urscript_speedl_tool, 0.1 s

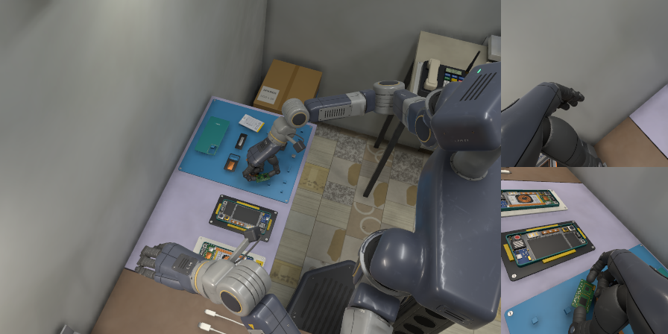R 82 1176 724, 9 96 -26, -95 1 -31, 24, tips 17 20 107, 16 73 108, 6 44 67, -10 41 61, -21 40 55. L -119 871 320, -23 97 12, 85 26 -46, 96, tips 15 12 123, 21 -106 124, 4 -106 125, -12 -107 122, -28 -104 102. Base. Camera 2029, 3 84 55, 100 -4 0

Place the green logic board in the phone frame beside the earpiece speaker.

speedl(in_tool([0.050, 0.076, 0.015, -0.43, 0.04, 1.41]), a=5) # right
rq_move(232) # right
set_thumb([0.000, 0.000, 0.000]) # right
set_index([0.007, -0.010, -0.010]) # right
set_middle([0.000, 0.005, -0.014]) # right
set_ring([0.000, 0.000, 0.000]) # right
set_little([-0.003, 0.006, -0.011]) # right
speedl(in_tool([0.000, 0.000, 0.000, 0.00, 0.00, 0.00]), a=5) # left
rq_move(0) # left
set_thumb([0.000, 0.000, 0.000]) # left
set_index([0.000, 0.000, 0.000]) # left
set_middle([0.000, 0.000, 0.000]) # left
set_ring([0.000, 0.000, 0.000]) # left
set_little([0.000, 0.000, 0.000]) # left
set_base([0.000, 0.000, 0.00])
